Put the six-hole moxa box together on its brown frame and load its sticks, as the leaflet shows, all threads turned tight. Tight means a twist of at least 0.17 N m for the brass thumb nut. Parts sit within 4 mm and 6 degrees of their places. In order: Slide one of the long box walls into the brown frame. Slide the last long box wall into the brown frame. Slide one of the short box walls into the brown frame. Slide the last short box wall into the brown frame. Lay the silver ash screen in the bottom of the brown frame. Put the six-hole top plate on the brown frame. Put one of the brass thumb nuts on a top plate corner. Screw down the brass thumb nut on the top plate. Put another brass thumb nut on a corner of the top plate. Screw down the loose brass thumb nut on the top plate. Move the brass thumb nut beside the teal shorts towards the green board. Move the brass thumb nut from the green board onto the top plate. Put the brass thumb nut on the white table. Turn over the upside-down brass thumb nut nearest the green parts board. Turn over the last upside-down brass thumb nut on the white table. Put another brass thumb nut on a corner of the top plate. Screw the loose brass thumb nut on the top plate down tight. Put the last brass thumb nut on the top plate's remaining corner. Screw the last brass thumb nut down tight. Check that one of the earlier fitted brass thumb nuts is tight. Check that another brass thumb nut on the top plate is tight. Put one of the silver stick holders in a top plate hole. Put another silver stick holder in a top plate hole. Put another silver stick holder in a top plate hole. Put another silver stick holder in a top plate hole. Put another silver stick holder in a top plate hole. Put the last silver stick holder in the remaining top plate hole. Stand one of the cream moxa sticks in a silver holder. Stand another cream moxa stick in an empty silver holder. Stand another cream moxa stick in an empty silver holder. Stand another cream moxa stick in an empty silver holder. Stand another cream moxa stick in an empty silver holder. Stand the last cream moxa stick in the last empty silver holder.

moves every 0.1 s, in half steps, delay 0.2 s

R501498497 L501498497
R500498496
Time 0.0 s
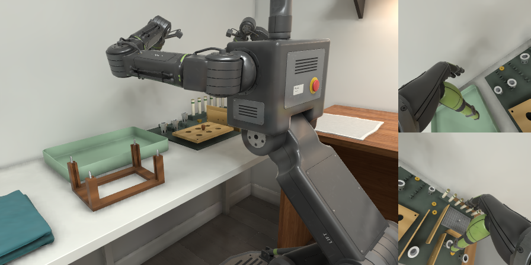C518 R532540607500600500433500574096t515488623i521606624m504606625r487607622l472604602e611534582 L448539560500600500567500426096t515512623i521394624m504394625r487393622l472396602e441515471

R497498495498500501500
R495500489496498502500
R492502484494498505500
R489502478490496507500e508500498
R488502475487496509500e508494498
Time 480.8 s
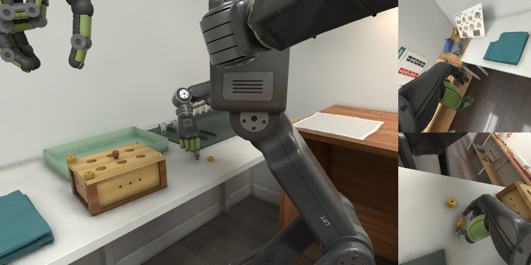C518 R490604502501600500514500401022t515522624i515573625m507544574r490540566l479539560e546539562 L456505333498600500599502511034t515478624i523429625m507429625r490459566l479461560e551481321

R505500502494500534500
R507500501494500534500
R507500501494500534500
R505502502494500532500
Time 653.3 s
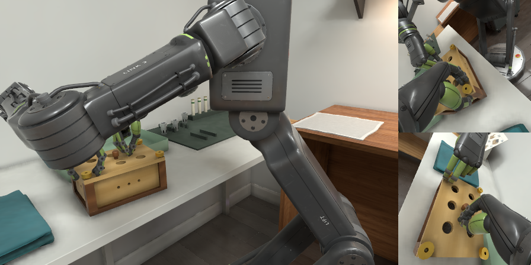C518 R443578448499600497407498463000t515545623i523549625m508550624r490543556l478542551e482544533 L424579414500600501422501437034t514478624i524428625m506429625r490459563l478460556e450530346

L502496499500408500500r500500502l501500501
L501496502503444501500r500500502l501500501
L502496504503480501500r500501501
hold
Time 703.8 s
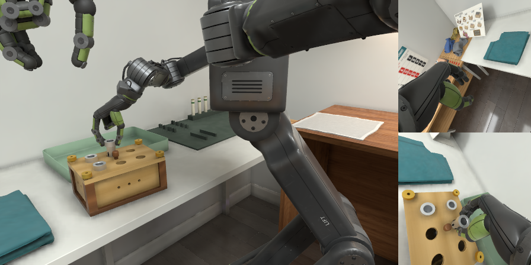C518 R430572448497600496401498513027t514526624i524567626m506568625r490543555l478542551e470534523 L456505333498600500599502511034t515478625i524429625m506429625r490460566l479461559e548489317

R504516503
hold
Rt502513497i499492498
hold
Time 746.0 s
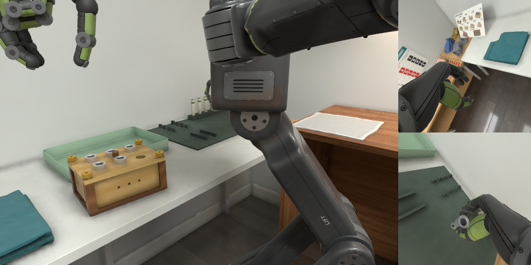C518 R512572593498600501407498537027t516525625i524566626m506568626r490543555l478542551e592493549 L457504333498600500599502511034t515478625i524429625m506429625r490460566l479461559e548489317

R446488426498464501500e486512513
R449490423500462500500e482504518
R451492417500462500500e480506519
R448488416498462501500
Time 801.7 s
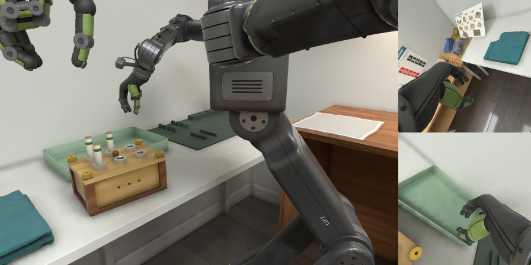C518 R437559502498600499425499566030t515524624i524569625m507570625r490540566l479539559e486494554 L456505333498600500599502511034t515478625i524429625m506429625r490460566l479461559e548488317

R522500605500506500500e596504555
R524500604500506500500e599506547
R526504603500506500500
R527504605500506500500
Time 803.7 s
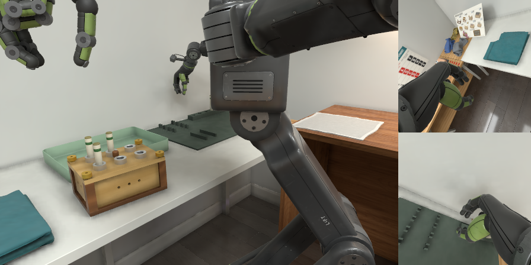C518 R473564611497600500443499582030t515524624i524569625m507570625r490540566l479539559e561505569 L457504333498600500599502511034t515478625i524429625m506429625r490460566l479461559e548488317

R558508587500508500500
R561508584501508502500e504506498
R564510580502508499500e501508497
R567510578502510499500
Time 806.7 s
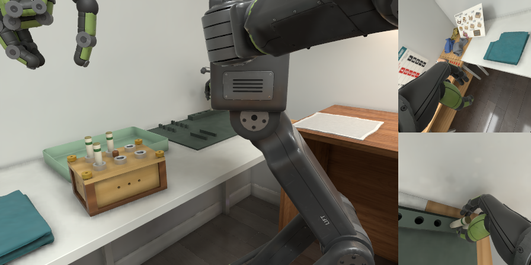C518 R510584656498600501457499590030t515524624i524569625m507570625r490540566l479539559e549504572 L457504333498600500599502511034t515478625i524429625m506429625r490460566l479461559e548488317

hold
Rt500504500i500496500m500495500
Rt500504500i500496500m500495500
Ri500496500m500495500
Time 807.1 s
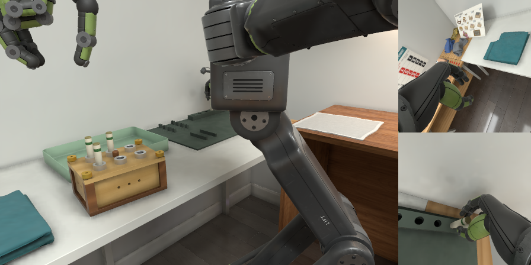C518 R510584656498600501457498590023t515527624i524566625m507565625r490540566l479539559e549504572 L457504333498600500599502511034t515478625i524429625m506429625r490460566l479461559e548488317

Rt500503500i500495500m500495500
Rt500503500i500495500m500495500
Rt500499500i500495500m500499500
Ri500495500
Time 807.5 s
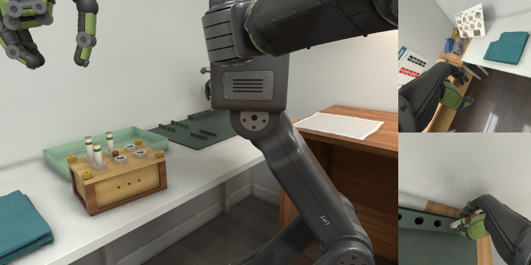C518 R510584656498600501457498590015t515530624i524561625m507560626r490540566l479539559e549504572 L457504333498600500599502511034t515478625i524429625m506429625r490460566l479461559e548488317

Ri500495500m500501499
Ri500495500
Rt500502500i500498500m500499500
Rt500506499i499498499m500497500r500500499l500500499
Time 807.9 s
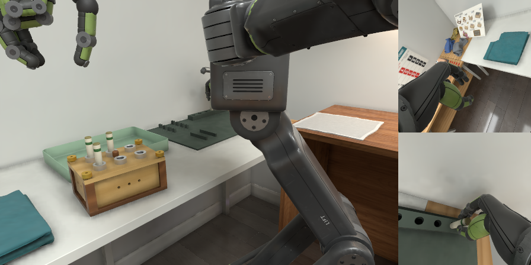C518 R510584656498600501457498591014t515529624i524555626m507560625r490540566l479539559e549504572 L457504333498600500599502511034t515478625i524429625m506429625r490460566l479461559e548488317

Rm500496499r500500497l501500498
Rt500506499l501500497
Rt501506498i500498499m499496498r500500497
Rt501507498r500500497l500500498
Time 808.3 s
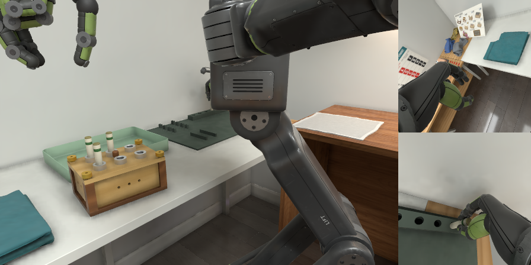C518 R510584656498600501457498591011t515531624i523553625m507559625r490540564l479539558e549504572 L457504333498600500599502511034t515478625i524429625m506429625r490460566l479461559e548488317

Rm499495498r500500497l500500498
Rt500508498i499497499r500500497l501501498
R499494498m500494498r500500497l501501498
R497476499l500501498
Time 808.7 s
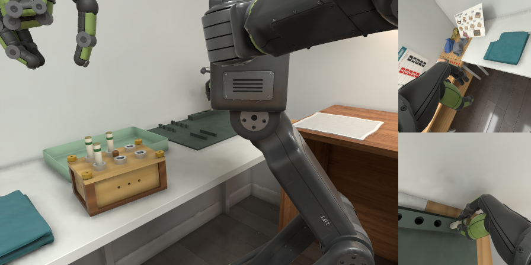C518 R510584656498600501457498591009t516532624i524553625m506559625r490540561l479539555e549504572 L457504333498600500599502511034t515478625i524429625m506429625r490460566l479461559e548488317

R496456495t500508498r500501498l500501498
R485448478500492500500t499509498r500501498
R473450462500482500500l500501499e549498487
R458456442500472500500t500510497m500493497r499501499e547494488
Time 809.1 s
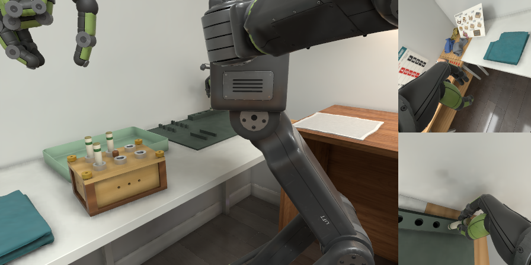C518 R510578656498600501457498590009t516532624i523552625m506559625r490540558l479541552e553504571 L457504333498600500599502511034t515478625i524429625m506429625r490460566l479461559e548488317

R447464424500466500500t500511497i500497499l500501499e548500483
R445470416499464498500m500492497r500501499
R443472410498462501500t500510497r500502499
R444478409498460501500m499492496
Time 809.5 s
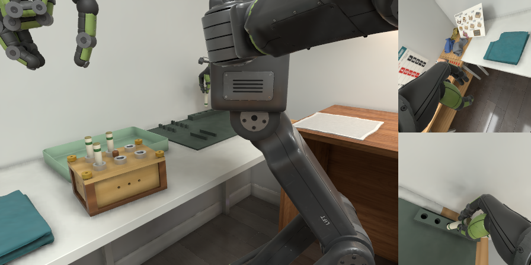C518 R501569642498600501438498579008t515532624i524552625m506559626r490541557l478542551e564504568 L457504333498600500599502511034t515478625i524429625m506429625r490460566l479461559e548488317

R446480408498460501500
R447480406497462499500e514504493
R448482403497462499500e509506496
R450482402498462501500e507504496
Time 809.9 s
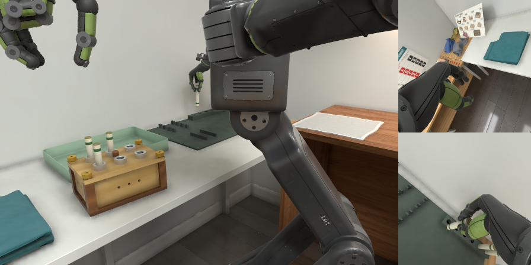C518 R490564622498600501418498557008t515532624i524551624m506559625r490543556l478542551e570504565 L457504333498600500599502511034t515478625i524429625m506429625r490460566l479461559e548488317

R452484401498464501500e504500498
R454484402498464501500e500498500
R456486401497464499500e493500504
R455486399499464498500e487500506
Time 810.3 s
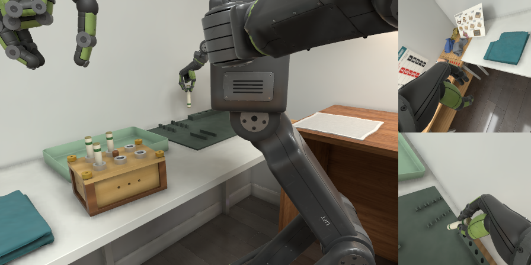C518 R479560601498600501406498533008t515532624i524551624m506559625r490543556l478542551e572505564 L457504333498600500599502511034t515478625i524429625m506429625r490460566l479461559e548489317

R458486400500466500500e484498508
R460486400498466501500e482498509
R461488399497466499500t499510497i499499500m500491496
R461486399498466501500
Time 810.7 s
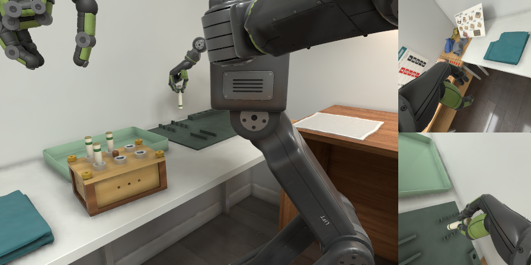C518 R470556576498600500400498503008t515532624i524551624m506559625r490543556l478542551e569505566 L457505333498600500599502511034t515478625i524429625m506429625r490460566l479461559e548488317

R464488400498466501500
R466488399500468500500
R466488399500468500500
R468490398497468499500
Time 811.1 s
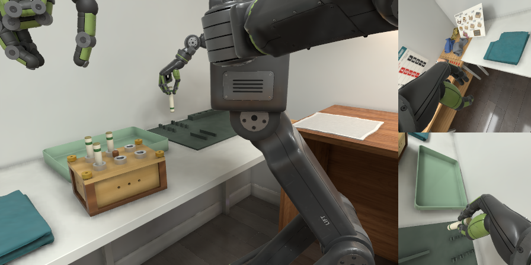C518 R463554556498600500402498480008t515532624i523551625m506559625r490543556l478542551e563503568 L457504333498600500599502511034t515478625i524429625m506429625r490460566l479461559e548488317

R470490399497468499500
R469490397500468500500
R471490396500470500500
R474492397498470501500e416482506 Le500500500
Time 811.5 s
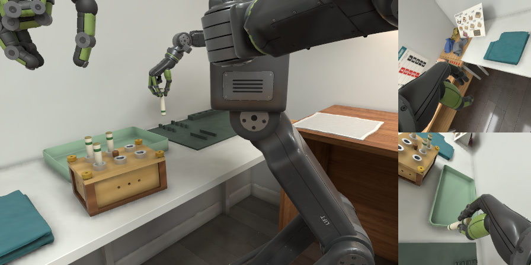C518 R457552533499600499410498457008t515532624i523551625m506559625r490543556l478542551e550501572 L457505333498600500599502511034t515478625i524429625m506429625r490460566l479461559e548488317

R474492397498470501500
R474490397498470501500
R478494395500470500500
R478494395500470500500
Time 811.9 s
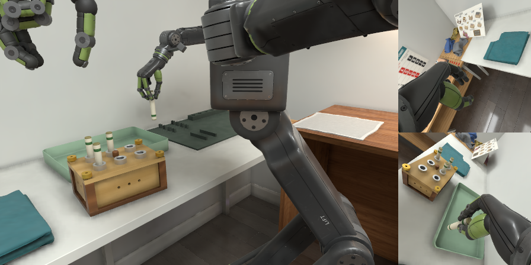C518 R451550509499600499422498437008t515532624i523551625m506559625r490543556l478542551e531498573 L457505333498600500599502511034t515478625i524429625m506429625r490460566l479461559e548488317

R478494397498472501500e397484468
R480494396498472501500e401482462
R480494396498472501500e400486451
R482496395498472501500e404492445
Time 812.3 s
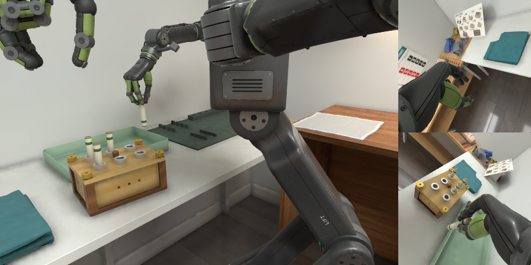C518 R446549486499600499438499421008t515532624i523551625m506559625r490543556l478542551e509495568 L456505333498600500599502511034t515478625i524429625m506429625r490460566l479461559e548488317

R482498395498472501500e406496435
R485502396500472500500e413498431
R485500396498474501500e421500425
R487504397498474501500
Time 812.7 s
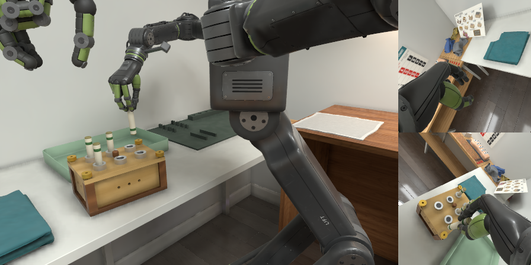C518 R442549459500600499459499409008t515532624i523551625m506559625r490543556l478542551e482492551 L456505333498600500599502511034t515478625i524429625m506429625r490460566l479461559e548488317

R488508403499474503500
R491516422499480503500
R494520447498486501500
R498512474
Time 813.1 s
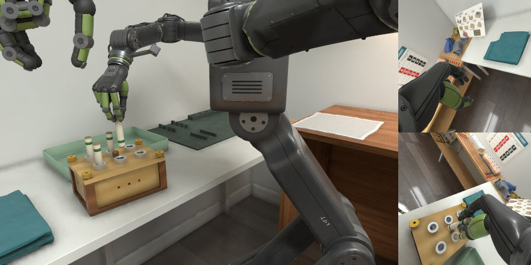C518 R440550440499600498476498403008t515532624i523551625m506559625r490543556l478542551e470494537 L456505333498600500599502511034t515478625i524429625m506429625r490460566l479461559e548489317

Rt498510497i500500499m500490495
hold
R502500504500500500500
hold
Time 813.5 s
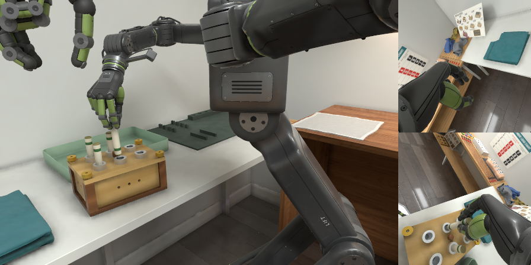C518 R439553434500600498480498402008t514532624i523552624m507559625r490543556l478542551e466497531 L456505333498600500599502511034t515478625i524429625m506429625r490460566l479461559e548489317

hold
R504502500
R507506501503500501500
R506508504
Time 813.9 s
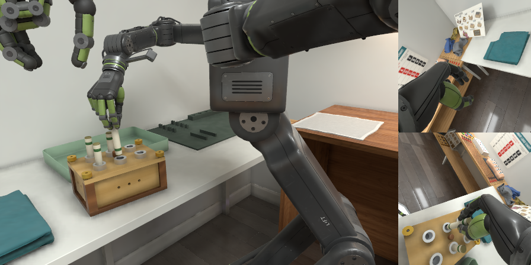C518 R439553434500600498480498402008t514532624i523552624m507559625r490543556l478542551e466497531 L456505333498600500599502511034t515478625i524429625m506429625r490460566l479461559e548489317

R504510503
R503514501
R501514502t500510497m499491495
R501508502
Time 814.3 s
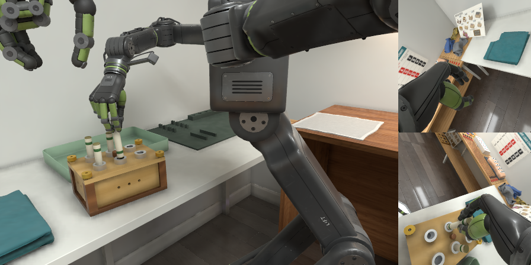C518 R440556434499600499480499402008t514532624i523552624m507559625r490543556l478542551e466498530 L456505333498600500599502511034t515478625i524429625m506429625r490460566l479461559e548489317

hold
hold
hold
hold
hold
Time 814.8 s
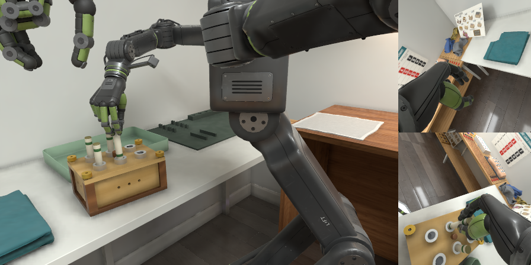C518 R440557434499600499480499402008t514532624i523552624m507559625r490543556l478542551e466499530 L456505333498600500599502511034t515478625i524429625m506429625r490460566l479461559e548489317

R504498505e501492502
hold
hold
hold
hold
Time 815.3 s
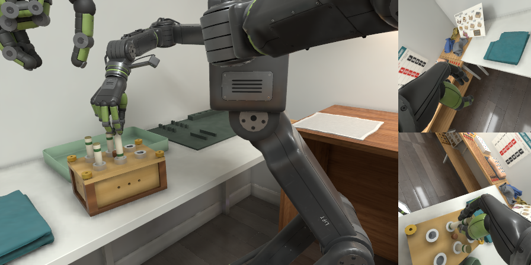C518 R440557435499600499480499402008t514532624i523552624m507559625r490543556l478542551e466498531 L456505333498600500599502511034t515478625i524429625m506429625r490460566l479461559e548488317

R501490502
R501482502
R501480502
R501482502
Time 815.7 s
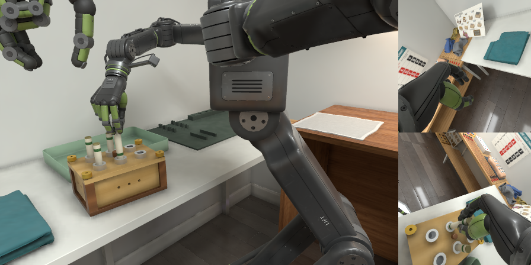C518 R440556435499600499480499402008t514532624i523552624m507559625r490543556l478542551e466497531 L456505333498600500599502511034t515478625i524429625m506429625r490460566l479461559e548488317

R501488502
hold
hold
R500508500
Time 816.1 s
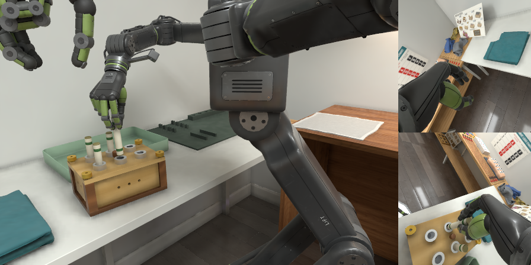C518 R440553435499600499480499402008t514532624i523552624m507559625r490543556l478542551e466496531 L456505333498600500599502511034t515478625i524429625m506429625r490460566l479461559e548488317

R499516498t501511497m499490496
R499516498
R500512500
R501514502
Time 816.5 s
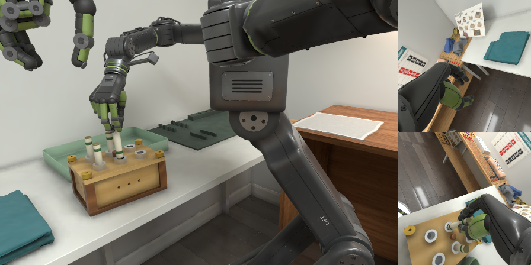C518 R440556434499600499480499402008t515532624i523552624m506559625r490543556l478542551e466497530 L456505333498600500599502511034t515478625i524429625m506429625r490460566l479461559e548488317

R502514504501500502500
R504510503
R503502501
hold
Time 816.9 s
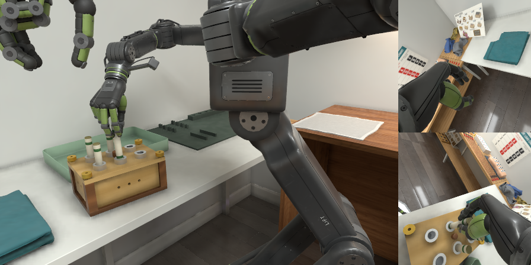C518 R440559434499600500480500402008t515532624i523552624m506559625r490543556l478542551e465499530 L456505333498600500599502511034t515478625i524429625m506429625r490460566l479461559e548488317

hold
R501514502
R501532502
R501542502e496518493
R501542502
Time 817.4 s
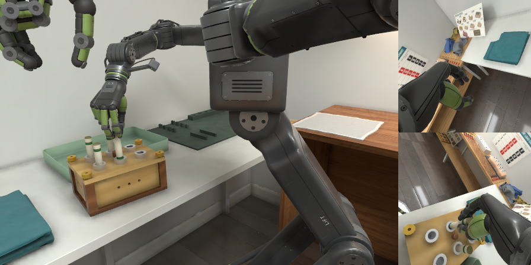C518 R440560434499600500480500402008t515532624i523552624m506559625r490543556l478542551e465500530 L456505333498600500599502511034t515478625i524429625m506429625r490460566l479461559e548488317

R501534502
R501524502
R502516504t498511497i500499500
hold
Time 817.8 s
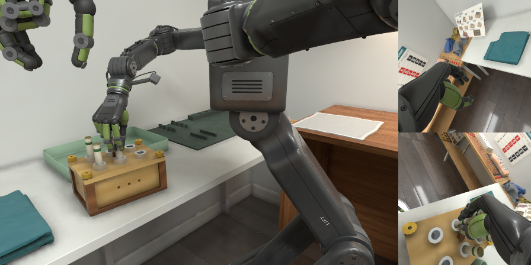C518 R440569434499600500480499402008t516532624i523552624m506558625r490543556l478542551e465504529 L456505333498600500599502511034t515478625i524429625m506429625r490460566l479461559e548488317

Ri499497500m500492497
hold
Rt498508498i500499500m500494498
R499498503t499503499i500500499m500498499
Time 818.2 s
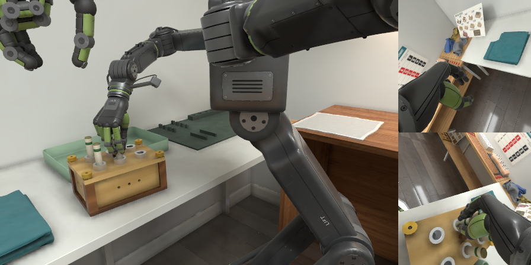C518 R440571434499600500480499402007t516532624i523551624m506558625r490543556l478542551e465505529 L457505333498600500599502511034t515478625i524429625m506429625r490460566l479461559e548488317

R499496503t500499500i500502500m500501500
Rt500497500i500504500m500503500
Rt500495500i501506500m500505500
Rt499492500i501514501m500509500r500498503l500498504
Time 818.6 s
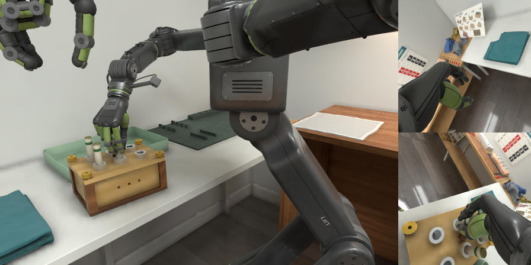C518 R440571434499600500480500402009t516531624i523552624m506559625r490543556l478542551e465505529 L456505333498600500599502511034t515478625i524429625m506429625r490460566l479461559e548488317

Rt499495500m500506500r500497504l500499503
Rt499499500r500500505l501498506
R501494502i500503500r500499503l500500503
R501470502r500500502l500500503
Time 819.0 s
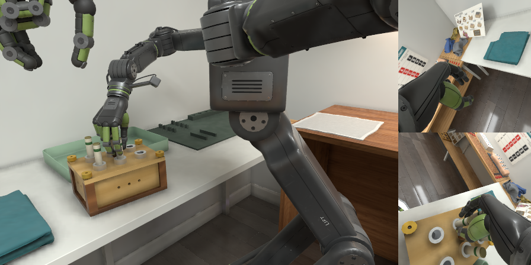C518 R440571434499600500480500402027t516524624i524564625m506567625r490541559l478540554e465505529 L456505333498600500599502511034t515478625i524429625m506429625r490460566l479461559e548488317

R502446508t500499500i500502500m500502500r500500502l500500502
R506438535500508500500t500499500r500501503
R508442563500516500500r500500502e534456555
R510458589500522500500r500500502l501500501e550462571
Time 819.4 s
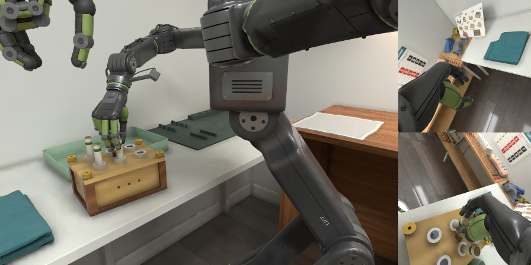C518 R440565435499600500480500402028t515525624i524568625m506568625r490541562l478540557e465502530 L456505333498600500599502511034t515478625i524429625m506429625r490460566l479461559e548488317

R513472603499526498500e565478582 Le500498500
R514482607499528498500r500499501l500499501e575488584
R514488605500528500500r500499501l500499501
R516496606502528499500
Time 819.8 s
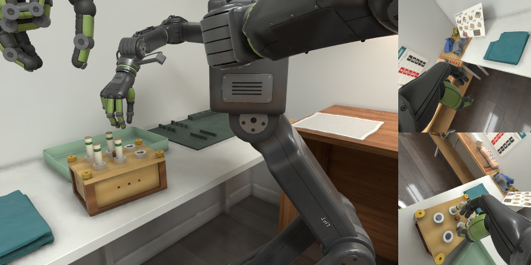C518 R442555452499600500464499407030t515524624i524569626m506569625r490541565l479540559e476495546 L456505333498600500599502511034t515478625i524429625m506429625r490460566l479461559e548489317

R517492603500528500500
R517494607500528500500
R517498607502528499500e596502546
R519500607502530499500e599502538
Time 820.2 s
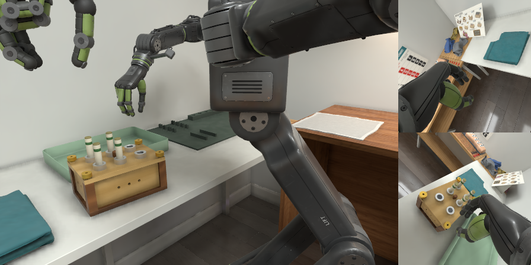C518 R445553475498600499445498417030t515524624i524569626m506569625r490540566l479539560e496495562 L456505333498600500599502511034t515478625i524429625m506429625r490460566l479461559e548489317

R519498607500530500500e602510530
R521502606500530500500e603516523
R521502606500532500500e597512512
R521504606502532499500
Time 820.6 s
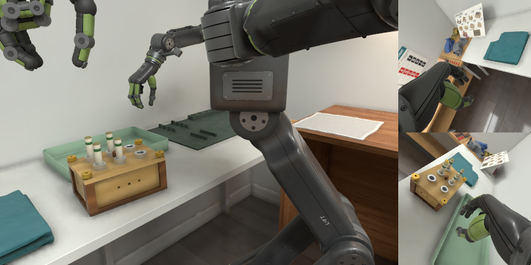C518 R449553499498600500428498431030t515524624i524569626m506569625r490540566l479539560e518496571 L457505333498600500599502511034t515478625i524429625m506429625r490460566l479461559e548488317

R522502603500532500500
R522502605500532500500
R524504604502532499500
R524504604502532499500
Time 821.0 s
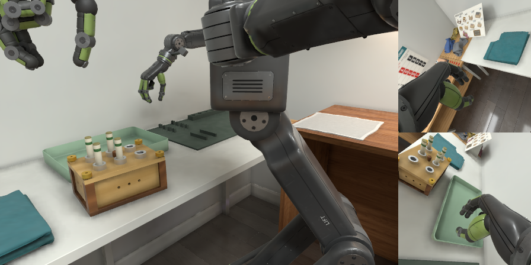C518 R453554522497600500413498451030t515524624i524569626m506569625r490540566l479539560e540500573 L457505333498600500599502511034t515478625i524429625m506429625r490460566l479461559e548489317

R525506601500532500500
R526506603500534500500
R528506602500534500500
R529508599500534500500e543512483
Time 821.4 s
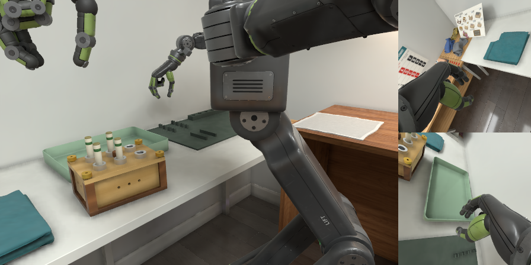C518 R459555545497600500404498474030t515524624i524569626m506569625r490540566l479539560e556502570 L457505333498600500599502511034t515478625i524429625m506429625r490460566l479461559e548489317

R530508601502536499500e533514486
R531508600502536499500e531508487
R533508600500536500500e523506489
R535508599500538500500
